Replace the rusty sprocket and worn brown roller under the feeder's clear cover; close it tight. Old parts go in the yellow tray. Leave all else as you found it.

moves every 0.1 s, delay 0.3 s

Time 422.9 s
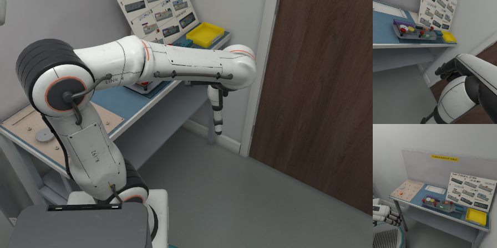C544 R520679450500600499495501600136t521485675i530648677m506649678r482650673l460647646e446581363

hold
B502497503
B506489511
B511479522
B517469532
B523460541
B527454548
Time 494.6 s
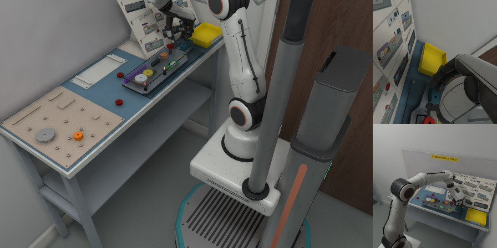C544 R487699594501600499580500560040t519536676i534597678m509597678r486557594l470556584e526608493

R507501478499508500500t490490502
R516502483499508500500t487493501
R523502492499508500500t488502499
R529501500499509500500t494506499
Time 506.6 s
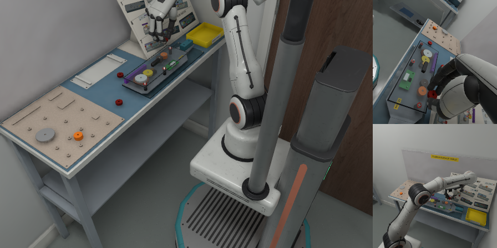C544 R472691579501600499430500428015t520549675i534585677m508586677r486561579l469559572e531616512

R460499479501521501500
R462500480501520502500
R467504482501517502500
R473509485501514502500
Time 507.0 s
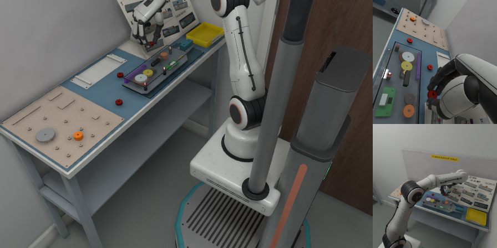C544 R457691571502600499413501450015t520549675i534585677m508586677r486561579l469559572e530611503

R480518489501510502500t504525491
R488525493501506502500
R495530497501504501500
R499530499
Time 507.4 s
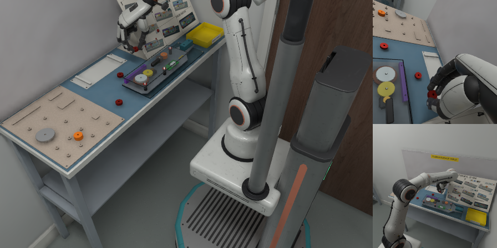C544 R442694563502600499403502474015t520549675i534585677m508586677r486561579l469559572e529608495

R501525499
R501518499
R501512499
R501510499
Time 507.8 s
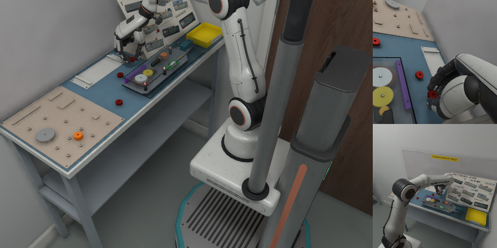C544 R439706562502600499402501481015t520549675i534585677m508586677r486561579l469559572e528608495

R501505499
Rt504525491i496486495
R501499500
hold
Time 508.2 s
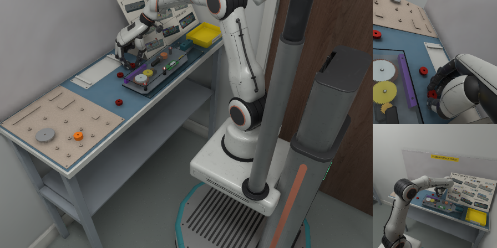C544 R439713562501600500402501480015t520549675i534585677m508586677r486561579l469559572e527609496

hold
hold
Rt502513496i499493497m500494497
Rt499500500i500499500m500499500
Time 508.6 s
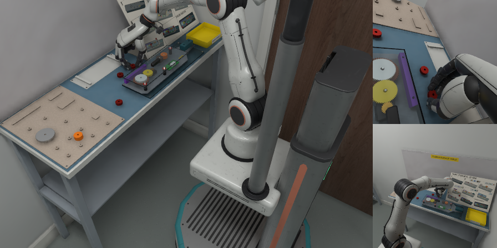C544 R439713562501600500402501480015t521549675i533585677m508586677r486561579l469559572e527609497

Rt500499500i500501500m500501500
Rt500499500i500501500m500502500
Rt500499500i500502500m500502500
Rt500498500i500503500m500503500
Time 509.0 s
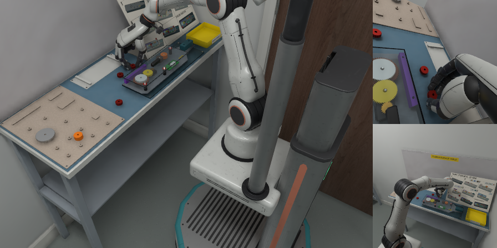C544 R439713562501600500402501480018t521547676i533586678m508586678r486561579l469559572e527609497

Rt500493500i500507500m500507500r500498505l500498504
Rt501493500m501506500l500498505
Rr500497510l501498509
Rr500499506l501499506
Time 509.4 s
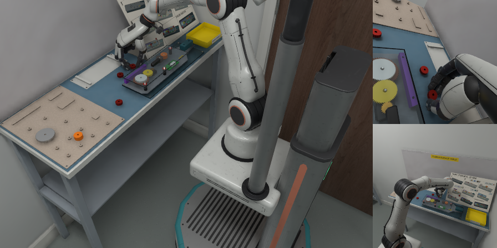C544 R439713562501600500402501480023t521545676i533589678m508589678r486561579l469559572e527609497

R501494499r499500505l500500504
R501486500r500500503l500500502
R501476500r500500503l500500502
R500469500l501500502
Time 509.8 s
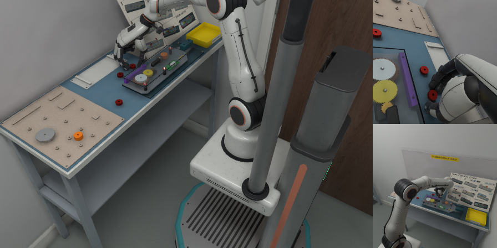C544 R439713562501600500402501480034t522539676i533594678m509595678r486558589l469556581e527609497

R501465499500501500500r500499502l501500502
R503465498500502500500r500499502l501499501
R507471497500505500500l501499501
R511481495500509500500
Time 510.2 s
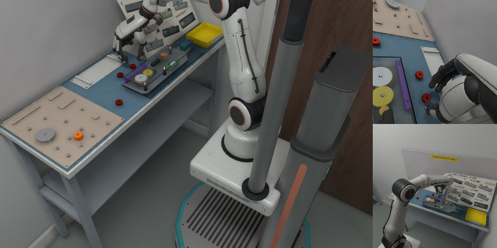C544 R439702562501600500402501481034t522539676i533594678m509595678r486558592l469556583e528608494

R516490493500513500500
R521495490500517499500
R525497489500522499500
R529498487500525499500
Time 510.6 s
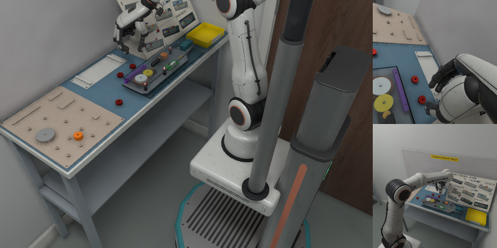C544 R442692560501600500400501491034t522539676i533594678m509595678r486557594l470555585e533605488

R529499487500525499500
R527498488500523499500
R524499489500520499500
R519499491501516499500
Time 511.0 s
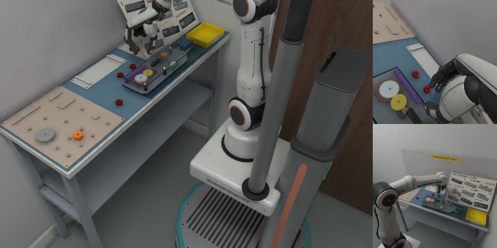C544 R453691556501600499403502525034t522539676i533594678m509595678r486557594l470555585e543600474

R514504493501512499500
R509510496500507498500
R505515498500504498500
R502516499500501499500
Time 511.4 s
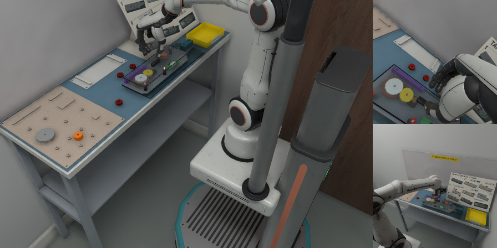C544 R463691552501600499414501551034t522539676i533594678m509595678r486557594l470555585e553599461

R500514500
R501513500
R501509500
hold
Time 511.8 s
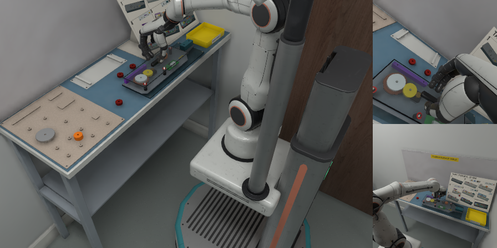C544 R465698551502600499417503556034t522539676i533594678m509595678r486557594l470555585e554599460

hold
Rt500502500i500499500m500498500r500500499
Rt500508499i500497500m500496499r500500496l500501497
Rt501513497i499494499m500493498l501500496
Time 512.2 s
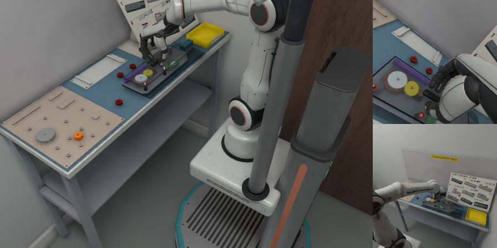C544 R465701551503600499417503555034t522539676i533594678m509595678r486557594l470555585e553599461

Rt501514497i499493499m500493498r500500496l501501496
Rt502521494i499489497m500489497r500500496l501501496
Rt502521493i499488497m499489496r500500496
Rt502521493i499490497m499490497r500501496l500501497
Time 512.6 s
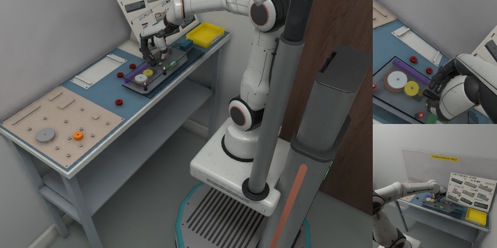C544 R465701551503600499417503555020t522548674i533590677m509589676r486557590l470556581e553599461

Rt502520492i499490497m499490496r500501496l500501497
R499500501t502521492i499490497r499501496l500501497
Rt502522492i499489497m500489496r499501496l500501497
R499499501l500501497
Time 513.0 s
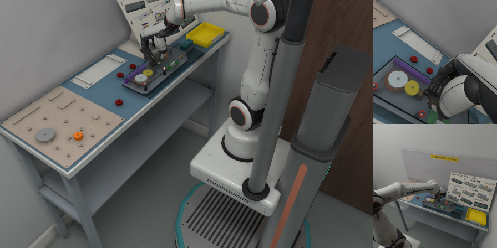C544 R465701551503600499417503555009t522554674i532584676m508584675r486557586l470557577e553599461

R499498501t502523491r500502498
R500497501r500502498l500501498
R500496501
R500494501t502525491i498488496m499488495r499502499
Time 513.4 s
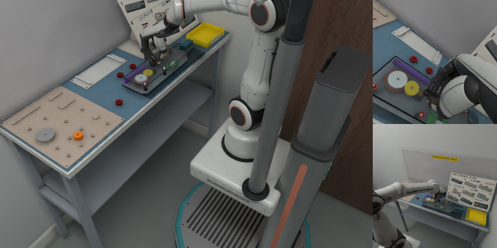C544 R465701551503600499417503555008t522553674i533583676m509583676r486558581l469559574e553599461

R499493501
R499492501
R499490500
R499487500
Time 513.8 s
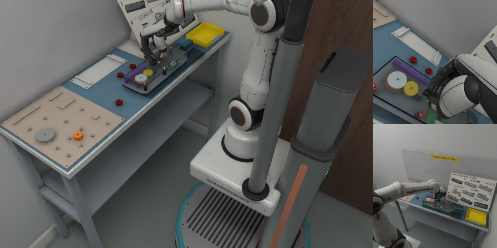C544 R465700551503600499417503555008t522553674i533583677m508583676r486561580l469560572e553599461

R499484500
R496484495
R492486489
R486492482
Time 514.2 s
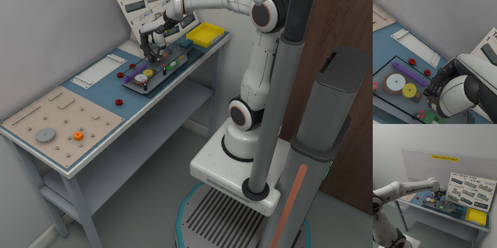C544 R465696551503600499417503555008t522554675i533583677m508583677r485561580l469560572e554599460

R481497476
R476500472
R472501473
R467502479
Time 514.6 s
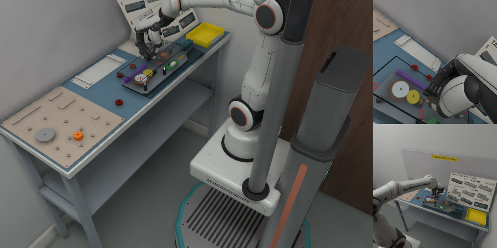C544 R460691545503600499417503556008t522554675i533583677m508583677r485561580l469560572e556599458

R463502486
R462503497
R462504507
R464504516
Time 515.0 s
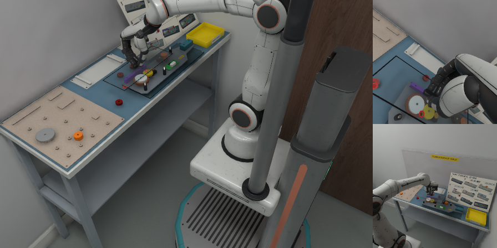C544 R447692535503600500417503556008t522554675i533583677m508583677r485561580l469560572e555599460

R465504521
R467504523
R468504524
R468503525
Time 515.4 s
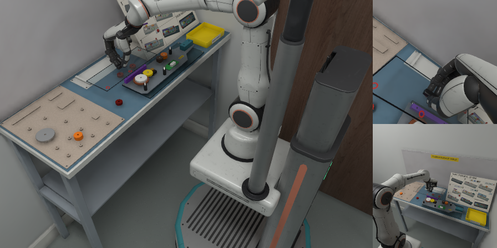C544 R431694538504600499417504556008t522554675i533583677m508583677r485561580l469560572e543600469

R468504525
R472508523
R476511520
R485513513
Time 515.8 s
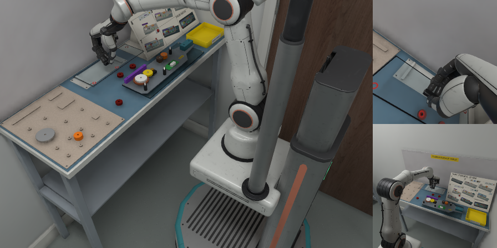C544 R416696548504600499417504555008t522554675i533583677m508583677r485561580l469560572e529603478

R493513507
R499508503
hold
hold
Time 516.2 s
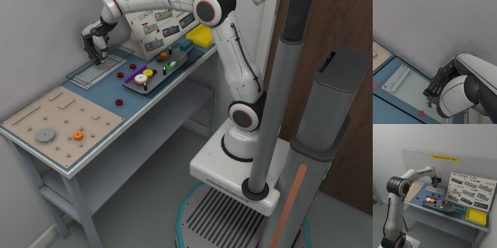C544 R406702555504600499417504555008t522554675i533583677m508583677r485561580l469560572e518609486

hold
R502504499501499501500
R503509498
R503510498501499501500
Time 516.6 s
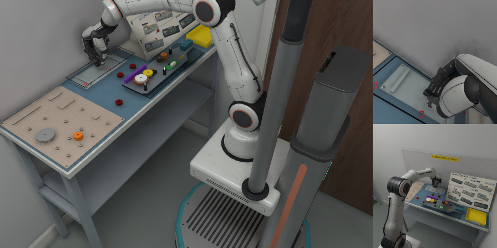C544 R406704555503600499417503556008t522554675i533583677m508583677r485561580l469560572e517609486

R502507499
R501505500
R501504500
R501502500
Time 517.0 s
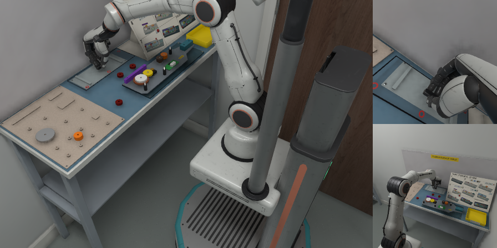C544 R406708555502600501416501554008t522554675i533583677m508583677r485561580l469560572e517609486

hold
hold
Rt502519493i499491497m500491496
Rt501507498i500497499m500497499
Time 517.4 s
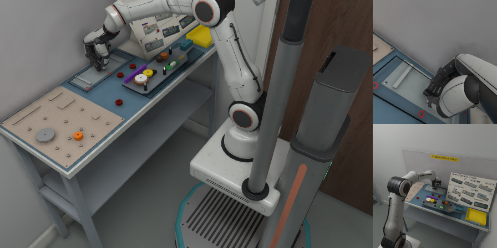C544 R406709555502600501416501554009t523553675i533583677m509583677r485561580l469560572e517609486

Rt500499500i500501500m500501500
Rt500499500i500501500
Rt500498500i500502500m500502500
Rt500498500i500502500m500502500
Rt499493500i500506500m500506500r500499502l500499502
Rt499486501i500512500m500512500r500500505
Rt499485501i500512500m500512500r500499506l501497507
Ri500508501m500508501r500499504l502496506
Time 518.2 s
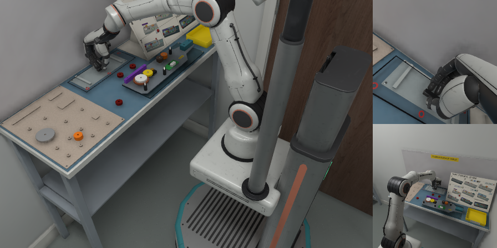C544 R406709555502600501416501554015t523550675i533586677m508586677r485561580l469560572e517609486

Rt500495501r501496506l501498507
Rm500501501r500498506l501499506
R501498499r500499506l500501504
R501492499t500499500r500500503l501500503
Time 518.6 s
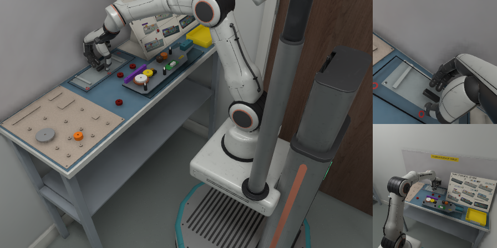C544 R406709555502600501416501554043t521535676i533599678m508599678r486559586l469556579e517609486

R501483500r500500502
R503475500
R506472498r500500501
R513476496
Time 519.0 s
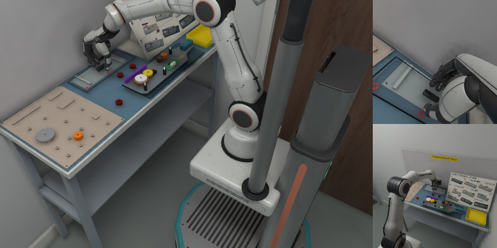C544 R406707554502600501416501554044t521534677i533599678m509599678r486557592l470556584e517609486

R521484493
R530492491
R538496488
R543499487
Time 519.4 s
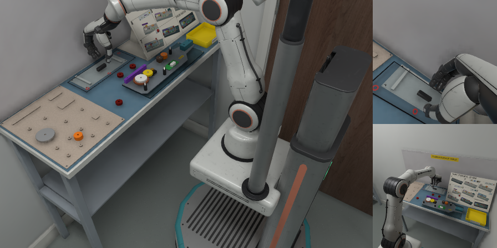C544 R410697553501600501416501554045t521533677i533599678m509599678r486557593l470555585e522606483

R546500486499501500500
R547500485
R546500485
R545499486
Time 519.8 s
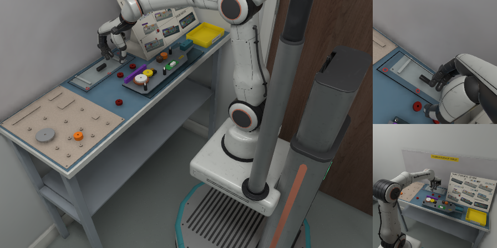C544 R427696549501600501416500555045t521533677i533599678m509599678r486557593l470555585e534602476

R543500487
R536501489
R529503491
R519509494
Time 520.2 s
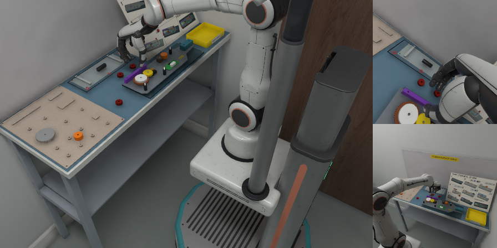C544 R446696543500600501417499555045t521533677i533599678m509599678r486557593l470555585e549599465

R510514497
R505517499
R502516500500501499500
R501513500
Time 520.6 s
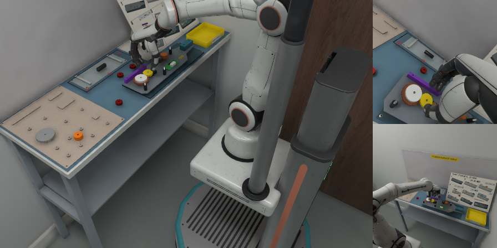C544 R457698539500600500417500555045t521533677i533599678m509599678r486557593l470555585e557600457

R500510500500500500500
R500505500
hold
Rm501503501
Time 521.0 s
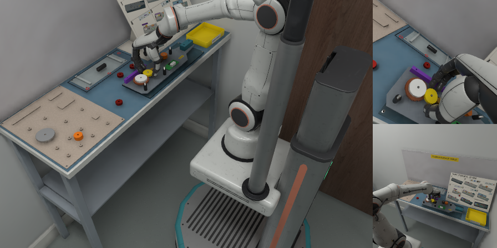C544 R458705539501600500417501556045t521533677i533599678m509599678r486557593l470555585e556599459

Rm501504501
Rt500503500i500497500m501499501
Rt500505500i500494500m500497501
Rt500505500m500496501
Rt500505500i500494500m500495500
Rt500504500i500496500m500499500
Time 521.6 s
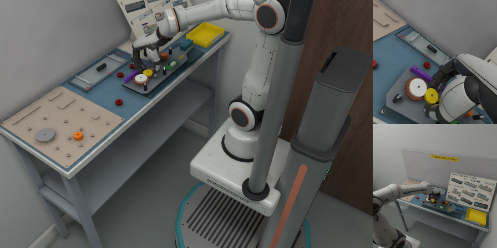C544 R458705539501600501417500556043t521533677i533598678m509597677r486557593l470555585e556599459

Rt500505499i500497499m500498499l500500499
Rt501515496i499493497m499493497r500500497l500501497
Rt502524493i499488496m499488495r500500496l501500496
Rt503526492i498487496m499487495r500500496l501501496
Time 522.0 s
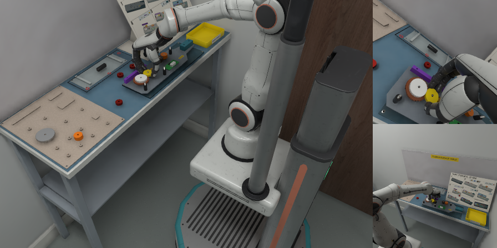C544 R458706539501600500417501556033t521538677i533592679m509593678r486557593l470555585e555599459

R501497500t502526492i498486496m500487495r500500496l501501496
R501494500r500500496l501501496
R500490501r500501496
R499488502r500501496l500501497
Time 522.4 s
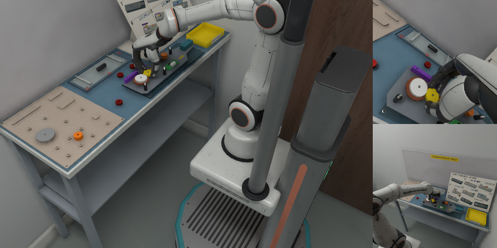C544 R458706539501600500417501556030t522541676i534592678m508592677r486557589l470556580e555599459

R497489505r499501496l500501497
R494491509
R489495516t503525492r499501497l500501497
R486499520
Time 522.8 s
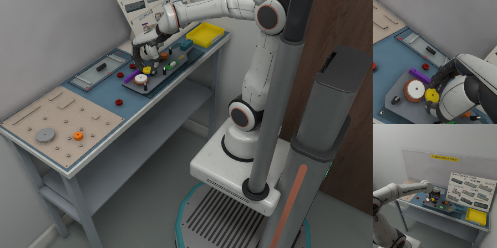C544 R457702540501600500417501556030t521541676i534591678m509592677r486558584l470558576e556599458

R487503518
R491505513r500502498l500501499
R495506507
R499507502
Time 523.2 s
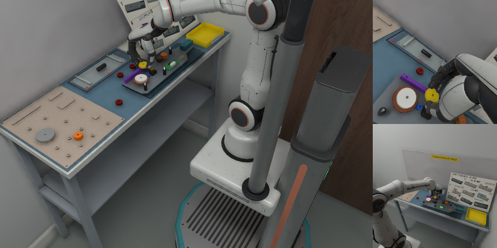C544 R452700547502600500417502555030t521541676i534591678m509592677r486559581l469559573e551599463

R501506500
R501505500
hold
hold
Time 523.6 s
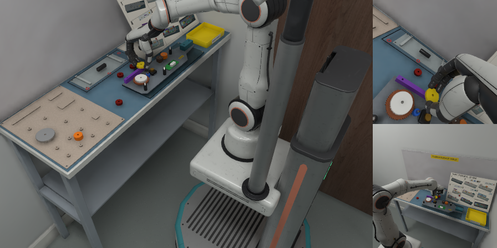C544 R450703549501600500417501556030t521541676i534591678m509592677r486560580l469560572e547599467

hold
Rt501513497i499493498m500493498
Rt500499500i500499500m500499500
Ri500501500m500501500
Rt500499500i500502500m500502500
